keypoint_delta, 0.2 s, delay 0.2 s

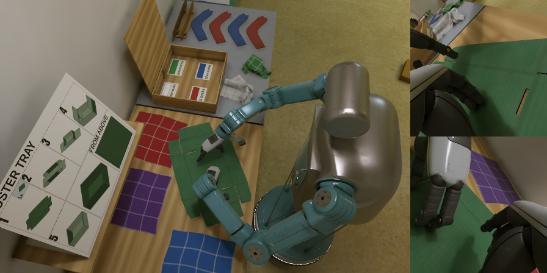R 20 1207 637, -2 100 -1, -91 -2 -40, 72, tips 16 -12 123, 16 105 124, 6 44 74. L 33 1239 520, 0 100 0, -22 0 -98, 56, tips 15 -11 124, 21 -81 125, 4 -83 125. Base. Camera 1256, 0 85 52, 100 0 0

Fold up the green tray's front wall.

R447501497505495512514503496t500500500i500501500m500500501 L500504499500500497502500506t500499500i500500500m500501500
